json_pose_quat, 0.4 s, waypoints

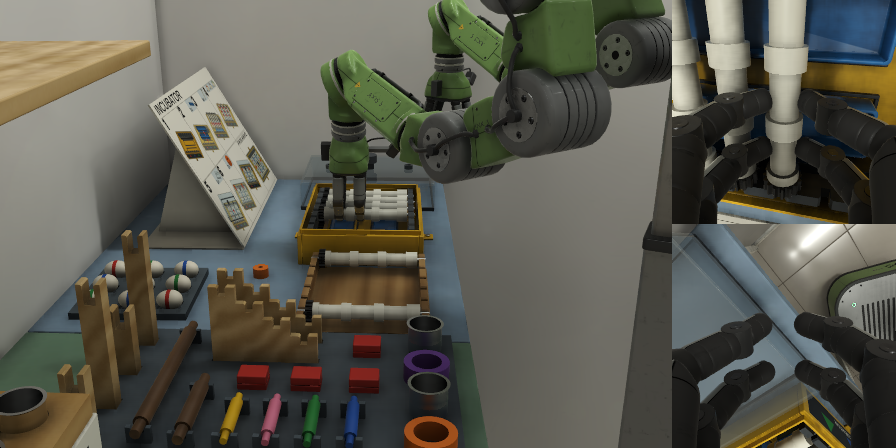R 392 -391 962, 0 0 -100, -97 24 0, 14, tips 18 -15 147, 18 15 147, -18 15 146, -18 -15 146. L 457 -69 901, 8 -17 -98, -39 90 -19, 14, tips 19 15 146, 18 -15 146, -18 -15 146, -18 15 146. Base. Camera -149 1117 1363, 44 -83 -34, -88 -47 -2
{"right": {"position": [0.392, -0.391, 0.962], "rotation": [0.002, 0.617, -0.787, 0.000], "gripper": 0.014, "thumb": [0.018, -0.015, 0.147], "index": [0.018, 0.015, 0.147], "middle": [-0.018, 0.015, 0.146], "ring": [-0.018, -0.015, 0.146]}, "left": {"position": [0.457, -0.069, 0.901], "rotation": [0.020, -0.200, 0.975, -0.093], "gripper": 0.014, "thumb": [0.019, 0.015, 0.146], "index": [0.018, -0.015, 0.146], "middle": [-0.018, -0.015, 0.146], "ring": [-0.018, 0.015, 0.146]}, "base": [0.000, 0.000, 0.000]}

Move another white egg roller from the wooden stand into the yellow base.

{"left": {"position": [0.457, -0.069, 0.900], "rotation": [0.020, -0.201, 0.975, -0.093], "gripper": 0.019, "thumb": [0.019, 0.018, 0.147], "index": [0.018, -0.018, 0.147], "middle": [-0.018, -0.018, 0.147], "ring": [-0.018, 0.018, 0.147]}}
